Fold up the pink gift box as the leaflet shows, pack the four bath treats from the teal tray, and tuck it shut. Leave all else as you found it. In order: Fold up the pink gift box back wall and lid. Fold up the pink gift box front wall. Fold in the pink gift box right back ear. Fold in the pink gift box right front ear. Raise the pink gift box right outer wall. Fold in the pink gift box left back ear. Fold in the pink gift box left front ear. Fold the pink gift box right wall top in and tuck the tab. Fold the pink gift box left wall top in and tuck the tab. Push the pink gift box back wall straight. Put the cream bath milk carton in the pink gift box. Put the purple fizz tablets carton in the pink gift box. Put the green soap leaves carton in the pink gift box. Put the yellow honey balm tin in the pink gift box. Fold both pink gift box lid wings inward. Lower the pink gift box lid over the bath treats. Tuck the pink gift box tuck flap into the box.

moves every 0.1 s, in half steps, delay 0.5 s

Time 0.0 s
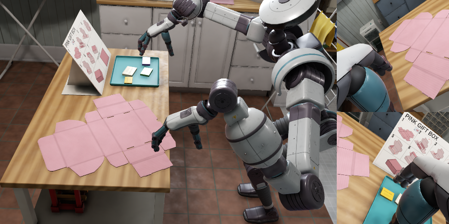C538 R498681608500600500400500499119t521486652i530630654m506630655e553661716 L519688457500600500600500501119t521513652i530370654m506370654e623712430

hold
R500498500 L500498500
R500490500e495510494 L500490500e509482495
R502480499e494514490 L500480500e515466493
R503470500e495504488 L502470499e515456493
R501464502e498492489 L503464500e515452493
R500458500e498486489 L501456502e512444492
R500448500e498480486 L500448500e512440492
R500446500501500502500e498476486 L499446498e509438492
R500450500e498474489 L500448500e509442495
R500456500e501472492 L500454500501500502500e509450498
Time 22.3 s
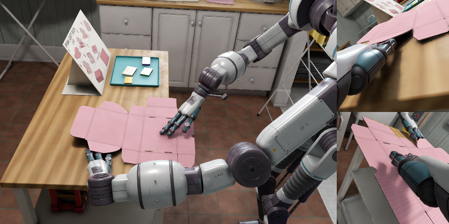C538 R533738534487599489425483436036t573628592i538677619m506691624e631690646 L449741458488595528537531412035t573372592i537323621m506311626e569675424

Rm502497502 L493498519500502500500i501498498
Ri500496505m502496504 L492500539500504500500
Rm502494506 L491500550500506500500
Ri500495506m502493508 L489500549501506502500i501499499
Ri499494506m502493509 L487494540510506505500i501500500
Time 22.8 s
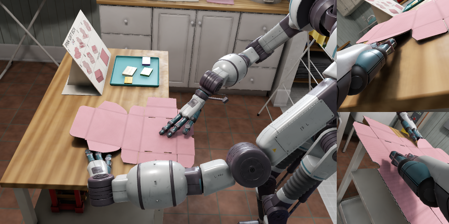C538 R533740533485598488425481437039t573628592i538680617m506694619e632690646 L449742458488595529537531412035t573372592i537323620m506311626e569675424

Ri499494506m502492510 L489488533519510507500
Rm502492511 L499466520518516506500i500501501
Ri499495506m502491512 L506440513511520504500i500500499e485474495
Ri499495506m502491513 L517422504504526502500
Ri499495506m501490513 L523416499500530500500i499500500
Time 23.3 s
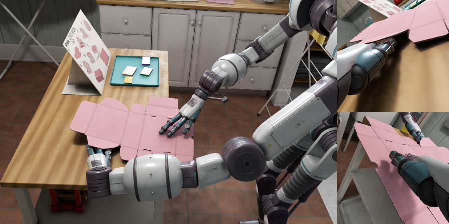C538 R532740533486598488425481437039t573628592i538680617m506694617e632690646 L447741468489595531533532411036t573372592i538321618m506311626e564674432

Rm501489514 L526428493493530498500
Rm500488515 L526442491485530497500t502500498i499501501
Ri500499501m499487516 L525448492482532497500t503500498i500501501
Ri499500500m498486517 L524446495482534497500
Ri500501499m497484518 L527454495482532500500t505501498
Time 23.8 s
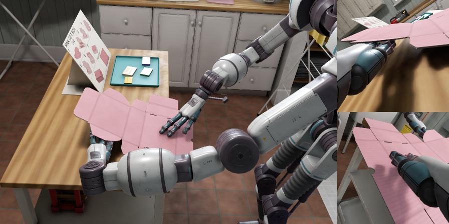C538 R533739534484598487425479437038t573628592i538676621m507696617e633690647 L449727473492590542515543411035t571372593i538322618m506311626e560668431

Rm496483519 L530462498480530501500
Ri500502498m496482520 L533468501480530501500
Rm497482520 L535472504479530503500
Ri500501498m498481520 L545484506478526506500t502500499
Rm498480520 L555494508478522506500e524514466
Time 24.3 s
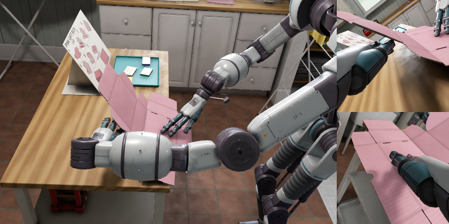C538 R533739533482597486426477436037t573628592i537674623m509696618e634690647 L457712471502596528489528405035t571372592i538323619m506311626e558662427

L563508506480518504500t501500499
Ri499499502m498480519 L564518503481510506500t501500500
Ri500500501 L557530501485500505500
Ri500500501 L545532500493492504500
Rm499480519 L540534497494488502500t499500501
